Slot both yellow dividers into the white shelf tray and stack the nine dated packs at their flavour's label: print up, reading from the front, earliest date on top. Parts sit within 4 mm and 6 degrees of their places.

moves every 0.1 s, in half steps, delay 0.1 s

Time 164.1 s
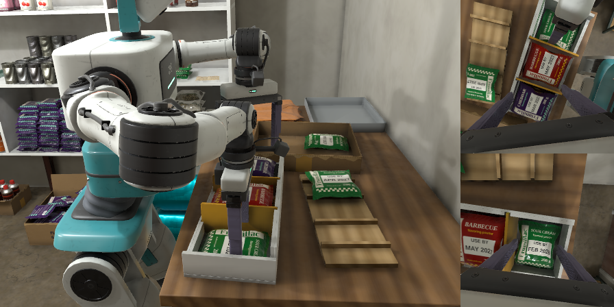C524 R502628426501600503484503401103e478545354 L509602480500600500406500467128e517548553

R500482500
R500478500
R500474500500500500494
R500466500
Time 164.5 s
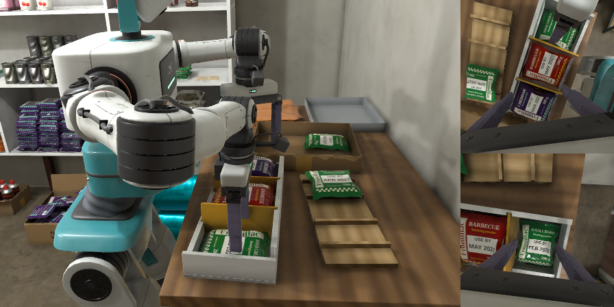C524 R502624426501600503484503401103e477543354 L509602480500600500406500467128e517548553

R500456500
R500438500e492468504
R500424500
R500430500
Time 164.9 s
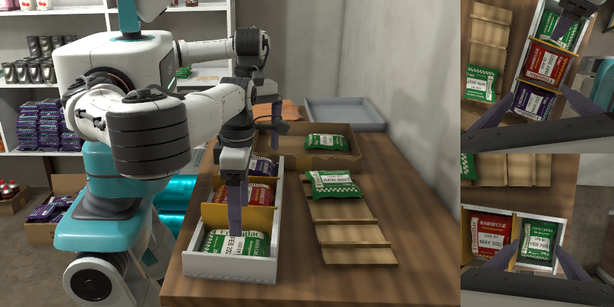C524 R502612426501600503484503401097e475538354 L509602479500600500406500467128e517548553

R500450500
R500474500
hold
hold
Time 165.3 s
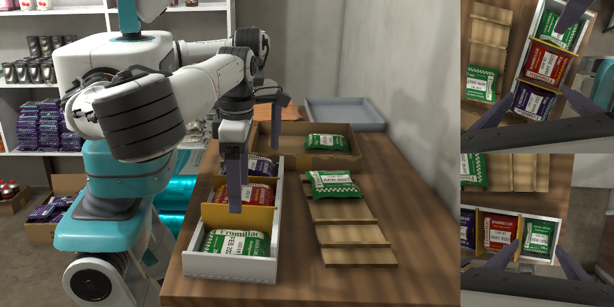C524 R501603426501600503484503401097e474535354 L509602480500600500406500467128e517548553

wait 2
B500500499
B500500490
B500500474
B500500457
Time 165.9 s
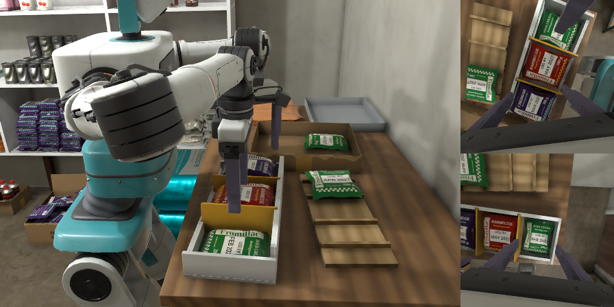C524 R500603425500600503482503402097e470535353 L509602478500600500405500469128e519548550

B500500444
L500500498 B500500438
R498500498 B500500438
B500500444
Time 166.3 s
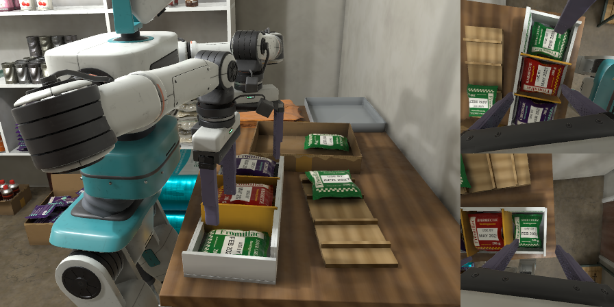C524 R490603413501600503466503406097e446536347 L507602464500600500401500486128e530548532

R500500500 B500500456
B500500473
R502500502
R502500502 L500500502
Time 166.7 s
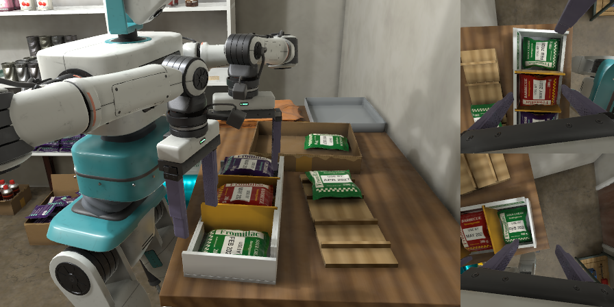C524 R481603406502600503455503411097e434536345 L505602454500600500400500497128e534548523

R502500502
hold
L500500500
hold
